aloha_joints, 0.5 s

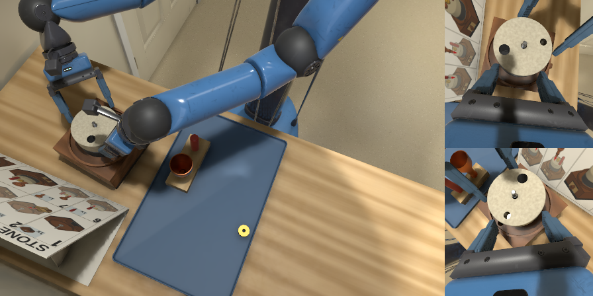R joints 18 9 93 36 -94 106, 533 -226 124, 28 53 -80, 87 -49 -1, 90. L joints -26 25 72 28 -78 122, 552 -124 125, 8 -55 -83, -99 -14 0, 77. Torso joints 793. Base. Camera 703 234 805, -36 -19 -91, -56 82 5
[-0.446, 0.430, 1.254, 0.494, -1.360, 2.129, 0.82, 0.316, 0.154, 1.625, 0.630, -1.637, 1.857, 0.95, 0.793, 0.000, 0.000, 0.000]

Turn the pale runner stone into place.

[-0.437, 0.428, 1.258, 0.502, -1.366, 2.118, 0.93, 0.323, 0.156, 1.627, 0.627, -1.645, 1.855, 0.93, 0.792, 0.000, 0.000, -0.001]
